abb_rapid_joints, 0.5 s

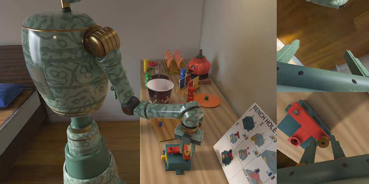R joints 14 7 76 98 42 -137 137, 165 -586 96, 0 0 -100, 27 -96 0, 34. L joints 13 -1 -38 86 45 -116 77, 346 40 31, 0 0 -100, 0 100 0, 110. Torso joints 446. Base. Camera -468 -922 773, 63 62 -48, 69 -72 -3
T_ROB_R: MoveAbsJ [14.0,7.2,75.9,97.5,41.9,-136.7,137.3], vmax, fine, tool0;
T_ROB_R: g_MoveTo 34.4;
T_ROB_L: MoveAbsJ [13.4,-1.0,-38.4,85.8,44.6,-116.3,77.3], vmax, fine, tool0;
T_ROB_L: g_MoveTo 110.0;
Set_torso [446.3];
Set_base [0.0,0.0,0.0];

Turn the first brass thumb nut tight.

T_ROB_R: MoveAbsJ [2.9,10.9,66.7,97.5,56.1,-137.0,106.1], vmax, fine, tool0;
T_ROB_L: MoveAbsJ [13.5,-0.9,-38.5,85.7,44.6,-116.1,77.3], vmax, fine, tool0;
Set_base [-0.1,-0.1,0.0];
